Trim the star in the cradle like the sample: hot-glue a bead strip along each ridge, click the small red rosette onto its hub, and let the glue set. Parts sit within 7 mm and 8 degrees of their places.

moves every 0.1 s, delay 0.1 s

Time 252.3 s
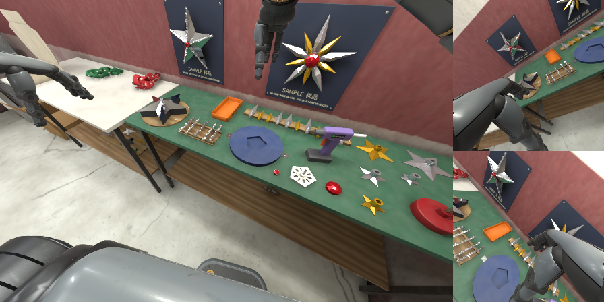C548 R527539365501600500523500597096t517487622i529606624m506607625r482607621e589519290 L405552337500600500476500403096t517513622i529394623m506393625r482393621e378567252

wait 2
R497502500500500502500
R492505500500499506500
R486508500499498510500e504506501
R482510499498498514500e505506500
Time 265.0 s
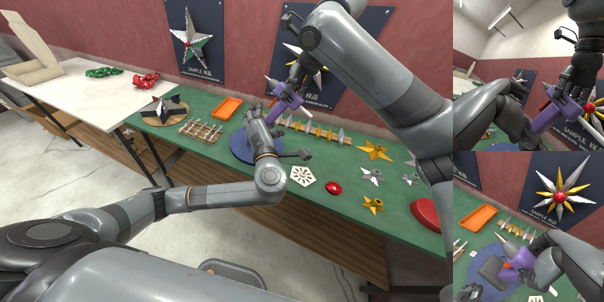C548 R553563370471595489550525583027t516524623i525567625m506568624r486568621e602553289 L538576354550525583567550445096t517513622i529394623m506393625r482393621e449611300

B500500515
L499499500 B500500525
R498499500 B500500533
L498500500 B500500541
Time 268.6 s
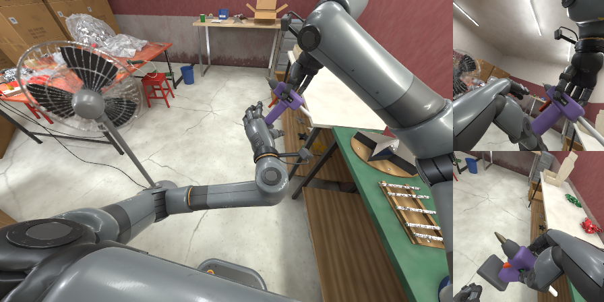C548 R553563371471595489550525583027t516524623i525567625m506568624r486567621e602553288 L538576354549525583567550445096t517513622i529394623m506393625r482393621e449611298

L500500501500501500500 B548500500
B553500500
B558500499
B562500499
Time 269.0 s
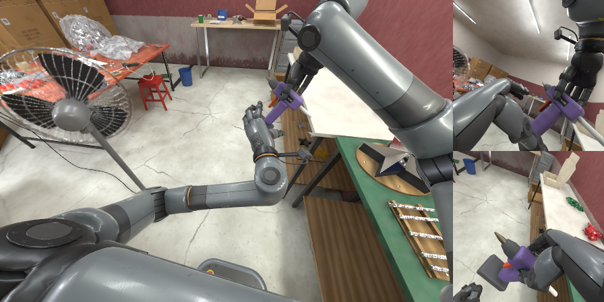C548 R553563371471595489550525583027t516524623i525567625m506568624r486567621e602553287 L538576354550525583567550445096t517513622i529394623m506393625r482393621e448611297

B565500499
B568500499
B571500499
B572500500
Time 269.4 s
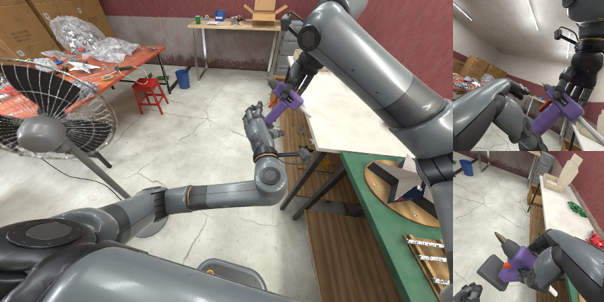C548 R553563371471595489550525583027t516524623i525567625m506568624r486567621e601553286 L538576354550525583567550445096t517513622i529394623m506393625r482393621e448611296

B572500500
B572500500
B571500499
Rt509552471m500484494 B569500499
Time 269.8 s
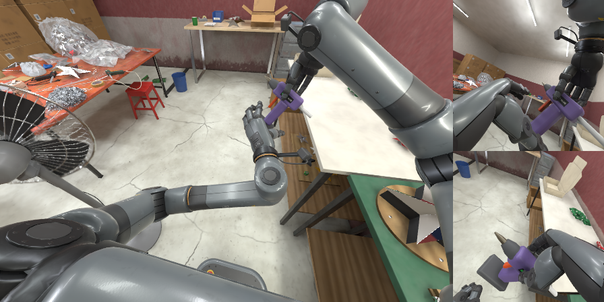C548 R553563371471595489550525583027t516524623i525567625m506568624r486567621e601553286 L538576354550525583567550445096t517513622i529394623m506393625r482393621e448611296

B566500499
B563500499
B558500499
B553500500
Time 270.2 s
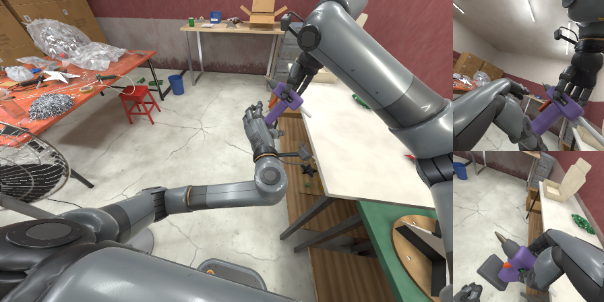C548 R553563370471595488550525583027t517524623i525567625m506568624r486567621e601553286 L538576354550525583567550445096t517513622i529394623m506393625r482393621e448611296

B548500500
B543500500
B536500500
B529500500
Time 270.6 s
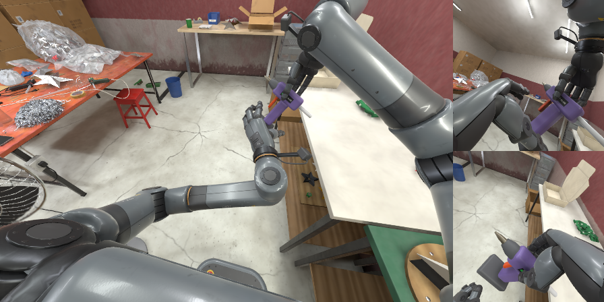C548 R553563370471595488550525583027t517524623i525567625m506568624r486567621e602553289 L538576354550525583567550445096t517513622i529394623m506393625r482393621e449611299

B522500500
B515500500
hold
B501500497
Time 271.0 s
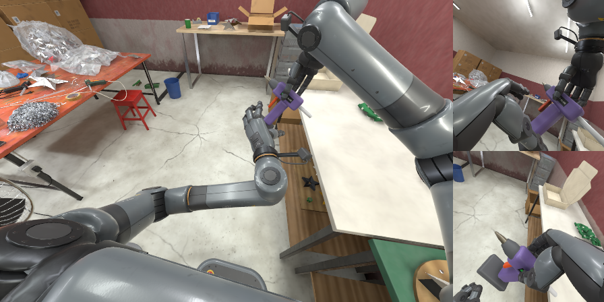C548 R553563370471595488550525583027t517524623i525567625m506568624r486567621e602553289 L538576354550525583567550445096t517513622i529394623m506393625r482393621e449611299

B500500490
B500500480
R502499500 L502500500 B500500470
B500500462
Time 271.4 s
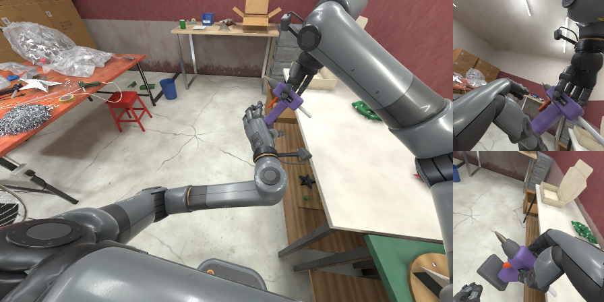C548 R553563371471595489550525583027t517524623i525567625m506568624r486567621e602553291 L538576354550525583567550445096t517513622i529394623m506393625r482393621e449611299

B500500454
R501498498 B500500447
B500500440
L501500499 B500500434
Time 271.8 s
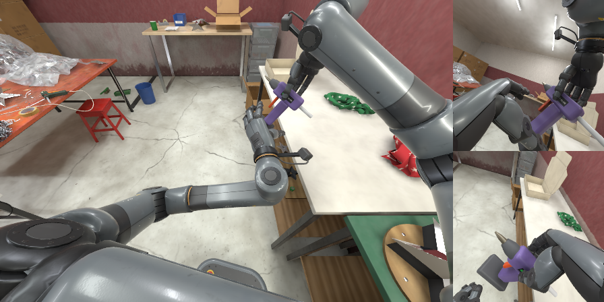C548 R553563370471595489550525583027t517524623i525567625m506568624r486567621e601553292 L538576354550525583567550445096t517513622i529394623m506393625r482393621e448611298

B500500429
B500500424
B500500420
L500499499 B500500417
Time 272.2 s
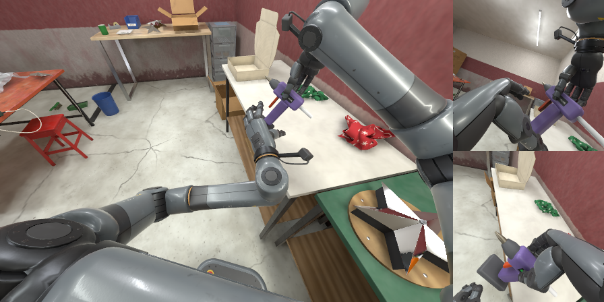C548 R553563370471595489550525583027t517524623i525567625m506568624r486567621e600553292 L538576354550525583567550445096t517513622i529394623m506393625r482393621e447611298

R501498499 B500500416
B500500416
R500498499500501500500 B500500416
B500500418
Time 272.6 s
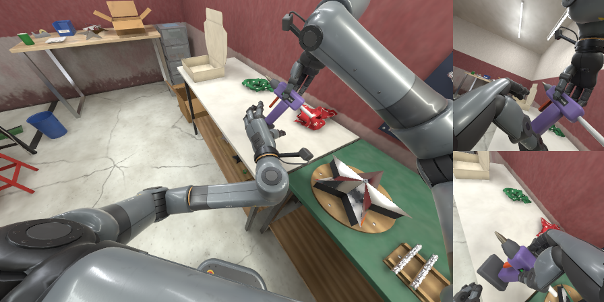C548 R553563370471595489550525583027t517524623i525567625m506568624r486567621e602553289 L538576354550525583567550445096t517513622i529394623m506393625r482393621e450611299

B500500420
B500500424
B500500429
R499499499 B500500435
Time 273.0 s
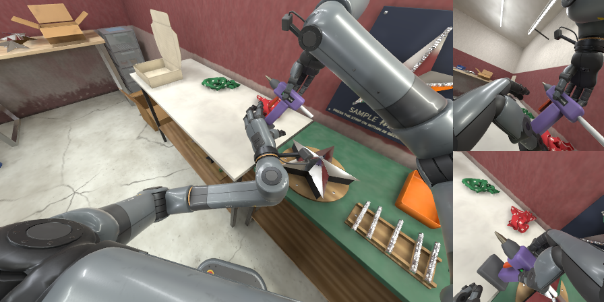C548 R553563370471595489551525582027t517524623i525567625m506568624r486567621e602553289 L538576354550525583567550445096t517513622i529394623m506393625r482393621e449611299

B500500441
B500500448
B500500456
R499498500 L498500500 B500500464
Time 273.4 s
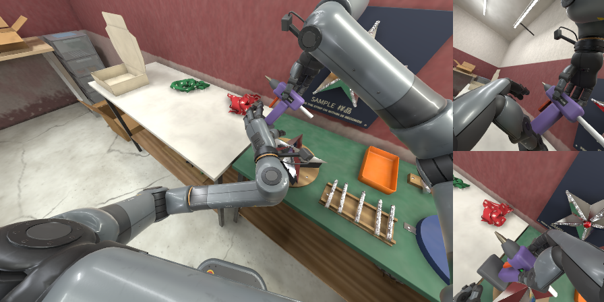C548 R553563370471595489551525582027t517524623i525567625m506568624r486567621e601553291 L538576354550525583567550445096t517513622i529394623m506393625r482393621e448611299

B500500473
R498499500 B500500482
R498499500 B500500491
R498499500500499500500 L498499500
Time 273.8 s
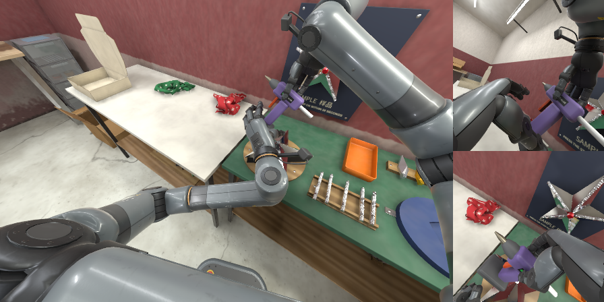C548 R553563370471595489551525582027t517524623i525567625m506568624r486567621e602553289 L538576354550525583567550445096t517513622i529394623m506393625r482393621e449611300

hold
hold
L500500499
hold
hold
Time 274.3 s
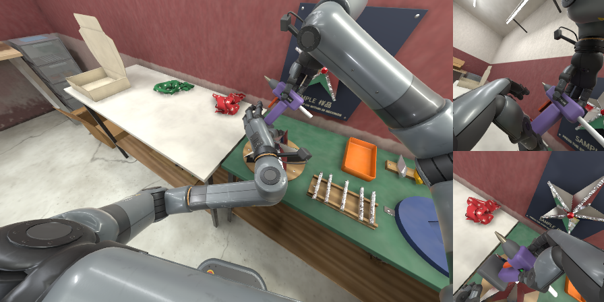C548 R553563370471595488550525583027t517524623i525567625m506568624r486567621e602553289 L538576354550525583567550445096t517513622i529394623m506393625r482393621e449611299

L500500501m500501500r500501500
L501501509500502499500t500496501i500504501m500505500r500505500
L502502518500504498500
L506504525499505498500i500504501m500505500r500505500
L510506528499504498500t500494501i499506500m500505500r500505500
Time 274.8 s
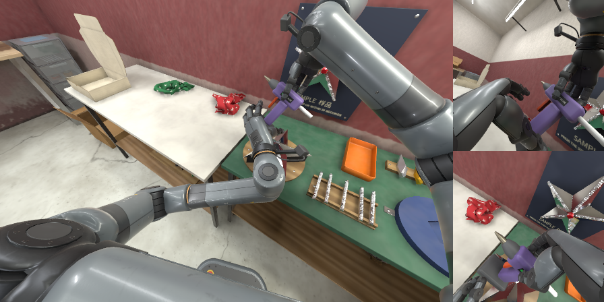C548 R553563370471595489550525583027t517524623i525567625m506568624r486567621e602553290 L539576358552524582566549443096t517510623i529397624m506397625r482397621e448611300

L512505523t500492501m500505500r500505500e505493509
L511504515i500505500m500505500r500505500
L508503505t500495500i500505500m500505500r500505500
L504503499t500497500i499506500m500505500r500505500
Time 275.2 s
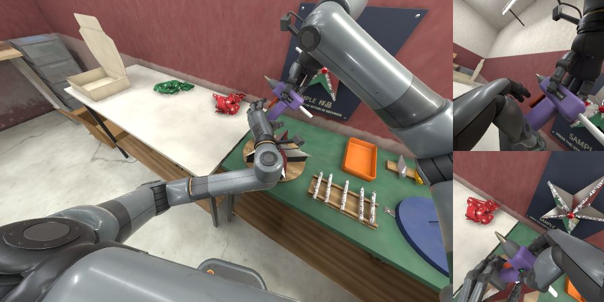C548 R553563370471595488550525583027t517524623i525567625m506568624r486567621e602553289 L543579367556524579565547440083t517502624i528404625m506402625r483403621e450608303

L503502496t500497500m500505500r500505500
L502502496t500496500i500505500m500505500r500505500
Li499505500m500505500r500505500
Lt500496500i499506500m500505500r500505500
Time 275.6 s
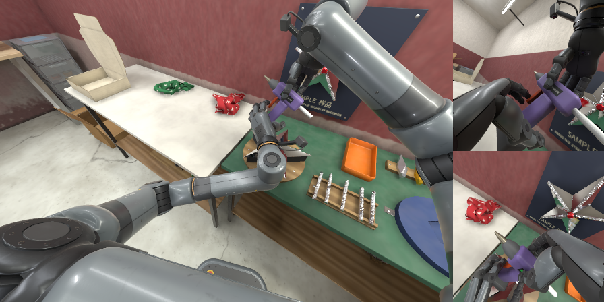C548 R553563370471595489550525583027t517524623i525567625m506568624r486567621e602553289 L545580367556524579565547440073t517498624i528410625m506408624r483409621e451608303

Lt499496500i500500501m500505500r500505500
Li500499500m500505500r500505500
Lt500496500m500505500r500505500
Li500499500m500505500r500505500
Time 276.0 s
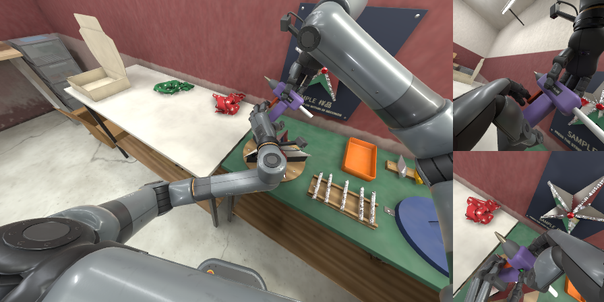C548 R553563370472595488550525583027t517524623i525567625m506568624r486567621e602553289 L545580367556524579565547440065t517494624i527410625m506414625r484415621e451608303

Lt500497500i500499500m500505500r500505500
Lt500497500m500505500r500505500
Lt500496500m500505500r500505500
Lm500505500r500505500
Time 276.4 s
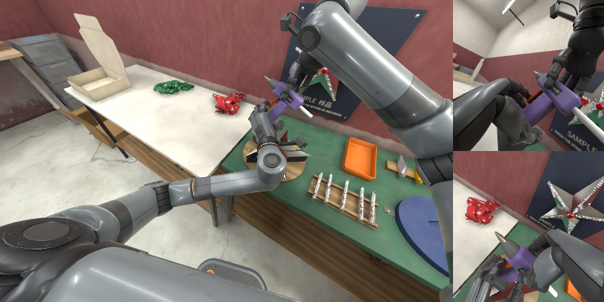C548 R553563370471595488550525583027t517524623i525567625m506567624r486567621e602553289 L545580367556524579565547440060t517491624i528409625m506420625r485421621e451609303

Lt500496500m500505500r500505500
Lt500496500m500505500r500505500
Lt500496500m500505500r500505500
Lt500496500m500505500r500505500
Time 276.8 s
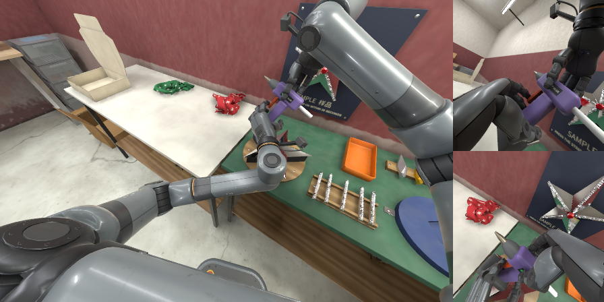C548 R553563370471595488550525583027t517524623i525567625m506567624r486567621e602553289 L545580367556524579565547440052t517486624i528409625m506426625r485427621e451608303

Lt500496500m500505500r500505500
Lt500496500m500505500r500505500
Lt500496500m500505500r500505500
Lt500496500m500499500r500505500
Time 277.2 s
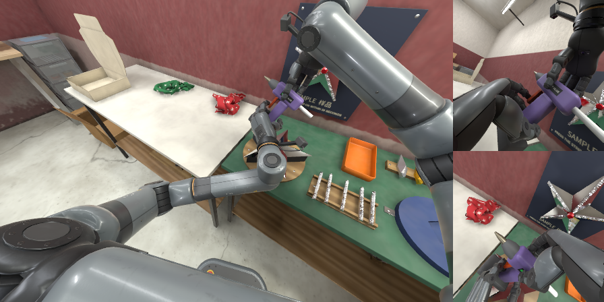C548 R553563370471595488550525583027t517524623i525567625m506567624r486567621e602553289 L545580367556524579565547440045t517482624i528409625m506432625r486433621e451608303

Lt500495500m500499500r500505500
Lt500497499i500502500m500502499r499492500
Lt500492498i500505500m500505499
Lt501488497i499507500m500506498
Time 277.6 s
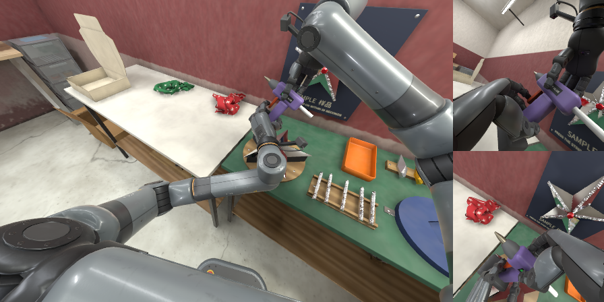C548 R553563370472595488550525583027t517524623i525567625m506567624r486567621e602553289 L545580367556524579565547440041t517479624i527410625m506432625r485430621e451609303

hold
Lt501488497i500507500m500507498r500502499
Lt501488498
Lr500502500
L500500499
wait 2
R500499500t503530490i499482494m500492497r500496499 L500500499
Rt500499500i500499500m500499500r500499500
Ri500501500m500501500r500501500
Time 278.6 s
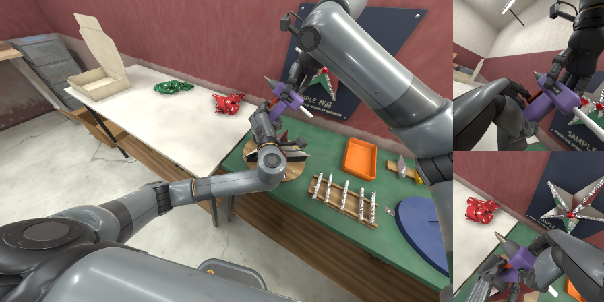C548 R553563370471595488550525583028t517523623i525567625m506568624r486567621e602553289 L545580367556524579565547440039t517478623i527412625m506433625r485430621e451609303

R500499499t500499500i500502500m500502500r500502500
Rt500500499i500502500m500503500r500503500
Rt500499500i500502500m500503500r500503500
Rt500493500i501508500m500508500r499508500
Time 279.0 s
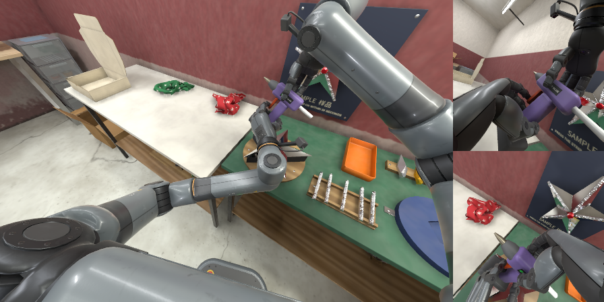C548 R553563370471595489550525583033t517520623i526570625m506570624r485569621e602553289 L545580367556524579565547440039t517478623i527412625m506433625r485430621e451609303

Rt500491500i501512499m500511500r499511500
Rt500494500i501508499m500508500r499508500
Rt500498500i500503500m500503500
hold
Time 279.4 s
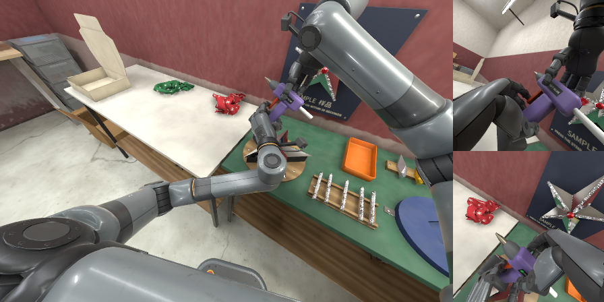C548 R553563370471595489550525583050t517513623i527580624m506580625r485579621e602553289 L545580367556524579565547440039t516478624i527412625m506433625r485430621e451609303

hold
R501495500
R503487501
R505479502e501479499 Le500500500
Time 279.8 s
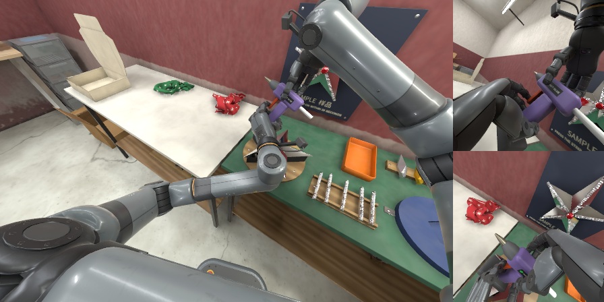C548 R553560371471595488550525583050t517513623i527580625m506580625r485579621e602552290 L545580367556524579565547440039t516478624i527412625m506433625r485430621e451609303

R507473502e501472499
R509472502e498478501
R506478502
R503486502
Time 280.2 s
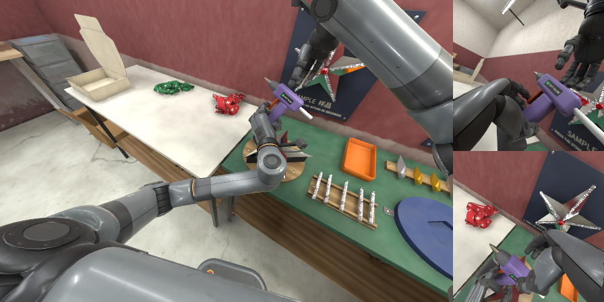C548 R556552372471595488550525583050t517513623i527580625m506580625r485579621e602545290 L545581367556524579565547440039t516478624i527412625m506433625r485430621e451609303

hold
hold
R500500499
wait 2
Rt500504500i500497500m500497500r500497500 L494497502497502498500
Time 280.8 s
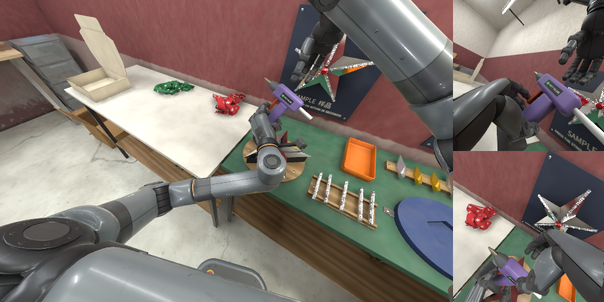C548 R557549372471595489550525583050t517513623i527580625m506580625r485579621e601543290 L545581367556524579565547440039t516478624i527412625m506433625r485430621e451609302

Rt500510500i499491500m500492500r501492500 L488495505493503497500
Rt500513500i499487500m500488500r501488500 L482493509489504496500
Rt500511500i499488500m500488500r501489500 L478491511486505494500
Rt500503500i499493500m500495500r500495500 L475490512484505494500t503487497e486503499
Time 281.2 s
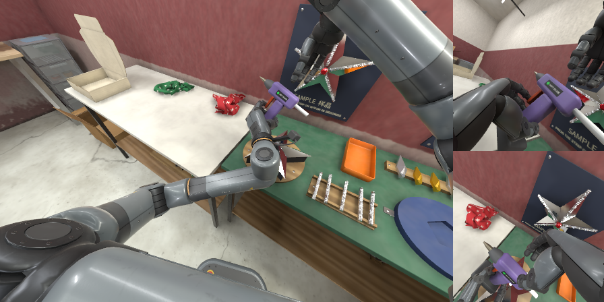C548 R557549372471595489550525583035t517521624i526572625m506573625r485572621e601543290 L541580369560530574564539433039t516479624i527412625m506433625r485430621e448610301

R501500499500499500500t500502500m500496500r500497500 L475490511484505494500e487502500
R503504496501496499500t500502499i500497499 L475490512484505494500e488500500
R505509491502492499500t501514496i499491497m500495498 L475490512484505493500e490498500
R509515486503487499500t500502500i500500499m500499500r500499500 L478491510484505494500
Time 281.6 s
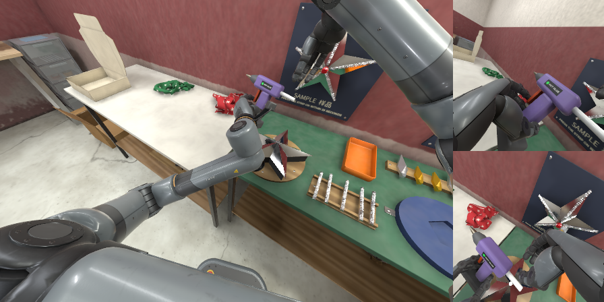C548 R557549372472595488548525584022t517526623i525565625m506565625r486566621e602543289 L531576374568540561561515422039t517478623i527412625m506433625r485430621e442609301

R511518484503484499500t500508498i500496499m500497499 L482492507484505494500
R512521482503482499500t499495502i500505501m500502501 L488494503484506494500
R512521482504482499500 L494496499484506493500
R512521482504482499500i500504501 L500497495484505494500
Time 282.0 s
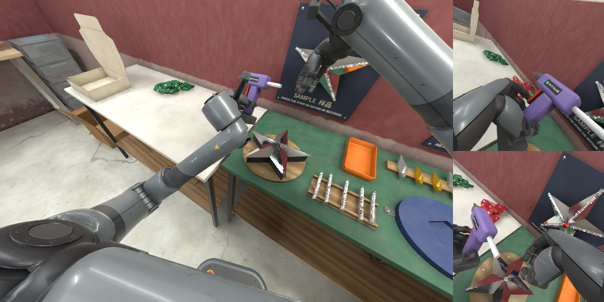C548 R561557365477596487528520594012t517534622i525561623m506563624r486565621e611550282 L523573377577547544554490416039t517478623i527412625m506433625r485430621e441609301

R512521481503482499500 L505498492484505494500e511497506
R512521481503482499500e519511472 L508499491484505494500
R512521482503482499500 L508499491484505494500
R512521482504482499500 L507499491484506494500
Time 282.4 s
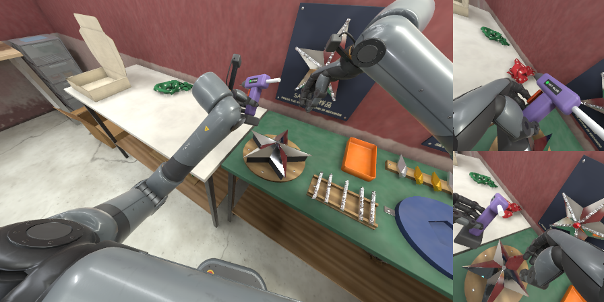C548 R567566357482597487503514599019t517529623i525565624m506565624r486565621e619557271 L525573373584547526545464418039t518478623i527412625m506433625r485430621e445608303

R512522482504482499500 L507499490485506494500
R512522482503482498500 L508500490484506494500
R512521482503482498500 L508500490484506494500t501488498e507495504
R512521482504482499500 L508500491484505494500e500493507
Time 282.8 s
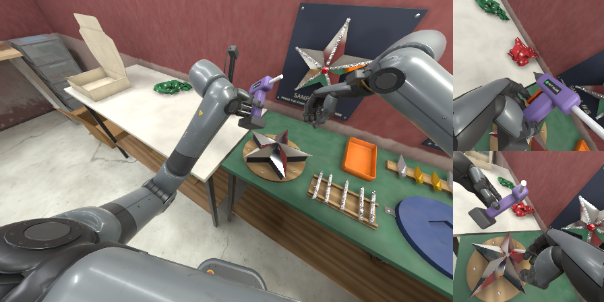C548 R572576350488599488476509597019t517529623i525565624m506565624r486565621e625561259 L529573369590544507534442426039t518478623i527412625m506433625r485430621e452607304

R511521481504482499500 L507500491484505494500e502495505
R511521481503482499500 L507500491484506493500e503496504
R512521482503482499500 L508500490484506493500e499495505
R512522482503482499500 L508501491484505494500e495495506
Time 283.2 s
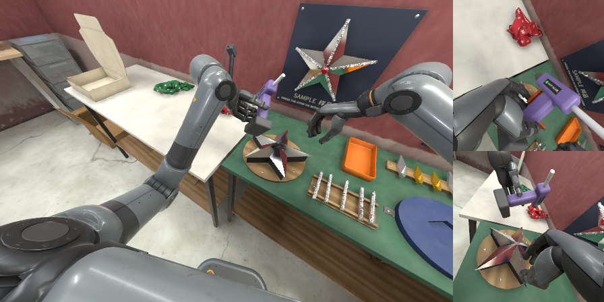C548 R577585342493599491451504587019t517529623i525565624m506565624r486565621e628564248 L532573364593534490522423441039t518477623i527412625m506433625r485430621e454605306

R512522481503481498500 L508500491484505494500e495495506
R512521481504481498500 L508500490484506494500e495495505
R512521482504482499500 L508500490485506493500t500489498m500508497e494496504
R512524481503482499500 L508501490485506493500e494496503
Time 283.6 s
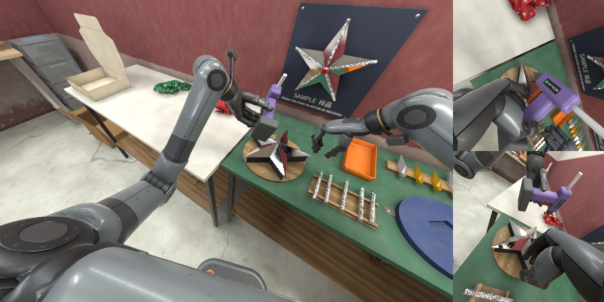C548 R583594335497600495429502571019t517529623i525565624m506565624r486565621e629566239 L536573360594522475511409460039t518477623i527412625m506433625r485430621e452603309

R511528482503483498500 L508502490484506494500e495497503
R508536487503486498500 L508504491484505494500
R506542491502491499500 L507508492486505495500
R503537496 L505514494490504496500
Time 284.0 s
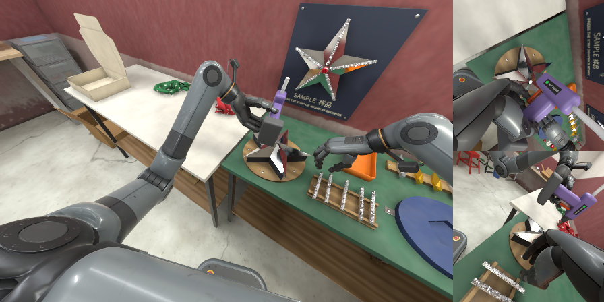C548 R587607328500600500414500552019t517529623i525565624m506565624r486565621e629569232 L540574355593506465499402483039t517477623i527412625m506433625r485430621e450602310

R501527498 L502517496495502498500
R499514500 L500512498
hold
hold
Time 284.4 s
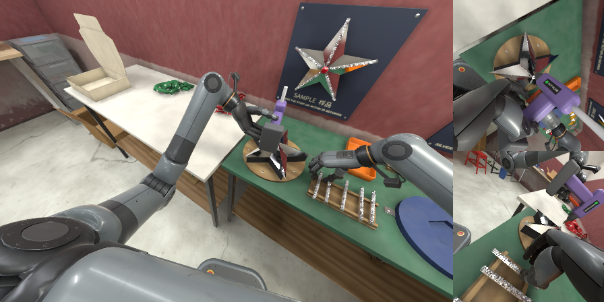C548 R588619327500600500413500549019t517529623i525565624m506565624r486565621e628574231 L541580353592499461495400493039t517477623i527412625m506433625r485430621e451605306

R500499499
hold
R501501498
R502503498
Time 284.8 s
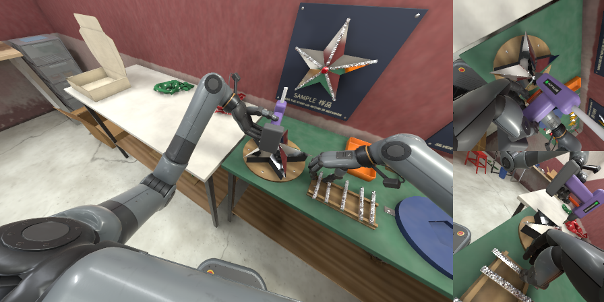C548 R588619327500600500413500549019t517529623i525565624m506565624r486565621e628574231 L541580353592499461496400492039t517477623i527412625m506433625r485430621e451605307

R503504497500501500500
R503504497
R502504497500501500500
R501505498
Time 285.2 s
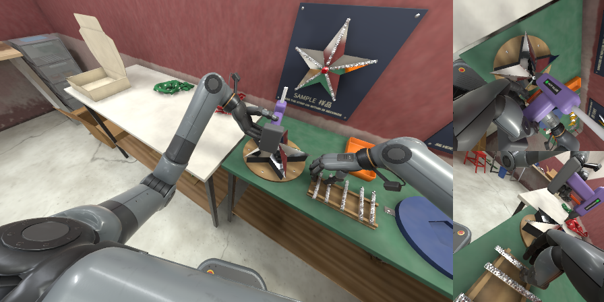C548 R589621325500600500413500550019t517529623i525565624m506565624r486565621e628574229 L541580353592499461496400492039t517477623i527412625m506433625r485430621e451605307

R500506499
R500506500
R500505500
R500505500
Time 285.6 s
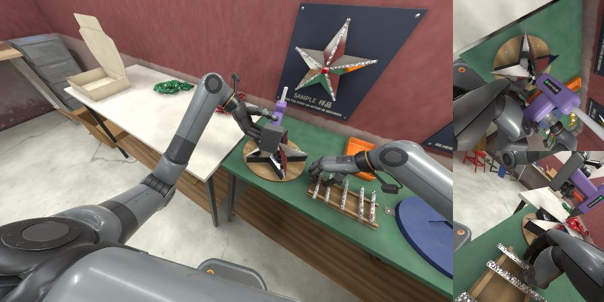C548 R589624325500600500413500550019t517529623i525565624m506565624r486565621e628575229 L541580353592499461496400492039t517477623i527412625m506433625r485430621e451605307

R500505500
hold
hold
Rt500501500m500499500 L501500500
Rt500505500i500496500m500495500r500496500
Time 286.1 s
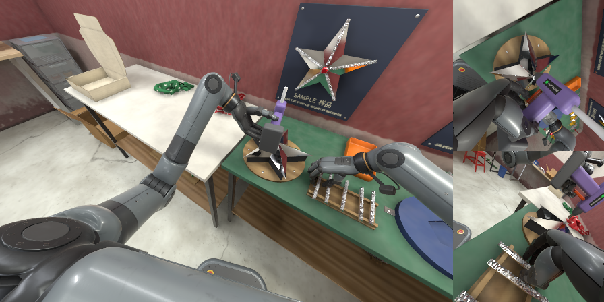C548 R589625326500600500413500550019t517529623i525565624m506565624r486565621e628575229 L541580353592499461496400492039t517477623i527412625m506433625r485430621e451605307

L502500499500500499500
Rt500505500i500496500m500495500r500496500 L502501499
Rt500504500i500495500m500495500r500496500 L502501499
R500499499t500504500m500495500r500496500 L502500500499500500500
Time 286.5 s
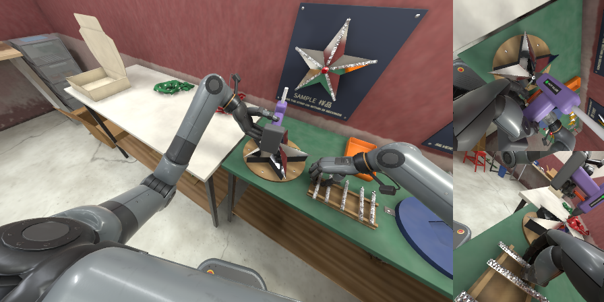C548 R589625326500600500413500550011t517534623i525561625m506560625r486562621e628575229 L542580353592498461495400492039t517477623i527412625m506433625r485430621e452605306

R500492499t501500500i500495500m500495500r500496500 L502500500
R500482500t501504499i500499499m500499499r501494500 L502500499
R500473500t501510496i500496498m500499498 L501500499
R499470499t501517494i500494497m500498498 L500500499
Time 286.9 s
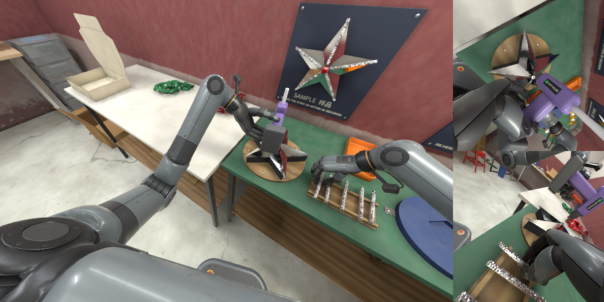C548 R589620325500600500414500550007t517534624i525558625m506557625r487556621e628573229 L543581353592498461495400493039t517477623i527412625m506433625r485430621e452605306

R499474500i499492497m500497498r500498499 L500500500
R500481500m500496498r500497499 L501500500
R500490500
Lt499490498i500506500
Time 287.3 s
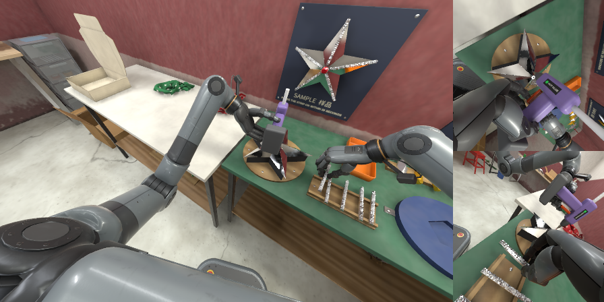C548 R589610325501600500414500550005t517536623i525559624m506557624r487555621e629570229 L543581353592498461495400493039t517477623i527412625m506433625r485430621e452605306

R500499500 L500499499
hold
Lt501484496i500509500m500510496
Lt503467489i499520499m500515494r500501500
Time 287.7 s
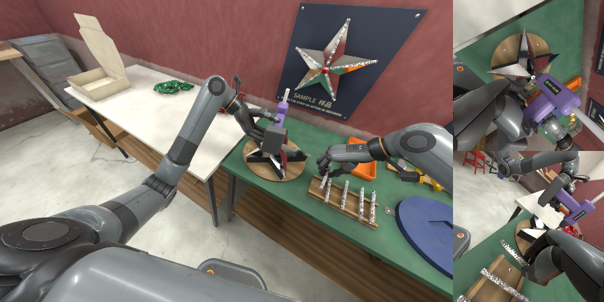C548 R589610326500600500414500550005t517536623i525559624m506557624r487554621e629570230 L543581353592498461495400493039t516477623i527412624m506432625r485430621e452605306

L499499499t507451476i498531496m500521491r500502499
Lt507450474i498531495m500523490
Lt507451474i498530494m500527488r501508498
Lm500529487r501507498
